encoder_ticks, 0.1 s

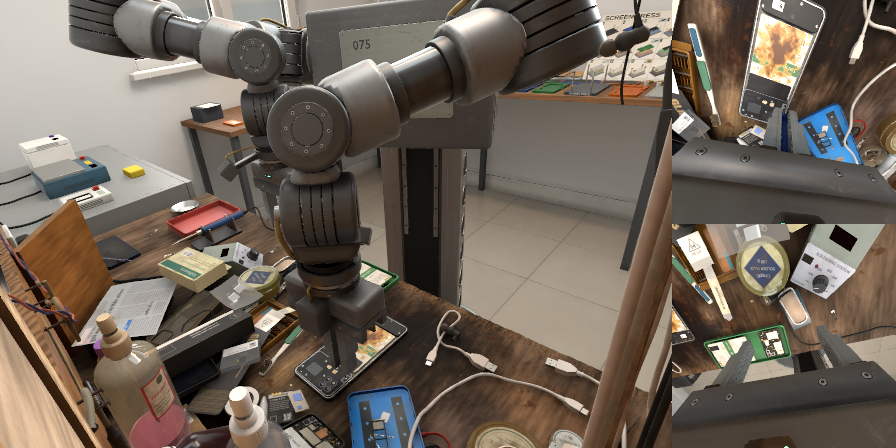R joints 109 19 -107 136 -70 5 49, 370 -140 92, 0 0 -100, -41 -91 0, 88. L joints 99 -1 -113 68 -71 17 142, 590 44 43, 0 0 -100, 30 95 0, 8. Torso joints 618. Base. Camera 912 215 425, -80 -39 -47, -38 92 -11
3286,2268,833,3591,1250,2106,2601,88,3170,2037,759,2819,1238,2239,3667,8,618,0,0,2048

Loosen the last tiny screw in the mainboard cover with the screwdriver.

3286,2269,833,3590,1250,2107,2599,88,3165,2033,758,2809,1234,2242,3678,0,618,0,0,2048
